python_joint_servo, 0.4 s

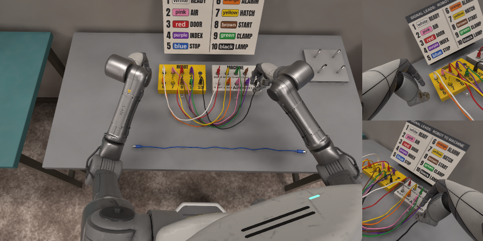R joints 27 27 -25 109 31 -83 36, 644 -168 161, -9 20 -98, 98 17 -6, 9, tips 16 33 135, 17 69 135, 7 47 80, -11 43 71. L joints 26 23 -10 101 26 -80 27, 691 261 164, 1 -22 -98, -100 0 -1, 9, tips 16 -32 134, 16 -69 135, 7 -47 80, -11 -43 71. Torso joints 891. Base. Camera 107 113 1040, 40 1 -92, 2 -100 0
right.servo_j([0.470, 0.473, -0.432, 1.902, 0.540, -1.441, 0.624])
right.gripper.move(0.009)
right.move_thumb(0.016, 0.033, 0.135)
right.move_index(0.017, 0.069, 0.135)
right.move_middle(0.007, 0.047, 0.080)
right.move_ring(-0.011, 0.043, 0.071)
left.servo_j([0.446, 0.404, -0.180, 1.769, 0.449, -1.402, 0.478])
left.gripper.move(0.009)
left.move_thumb(0.016, -0.032, 0.134)
left.move_index(0.016, -0.069, 0.135)
left.move_middle(0.007, -0.047, 0.080)
left.move_ring(-0.011, -0.043, 0.071)
torso.move(0.891)
base.move(0.000, 0.000, 0.000)

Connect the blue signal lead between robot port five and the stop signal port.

right.servo_j([0.331, 0.586, -0.513, 2.135, 0.303, -1.634, 0.690])
right.move_thumb(0.015, 0.033, 0.135)
right.move_ring(-0.010, 0.043, 0.071)
left.servo_j([0.286, 0.445, -0.340, 2.052, 0.172, -1.584, 0.513])
left.move_ring(-0.011, -0.043, 0.070)
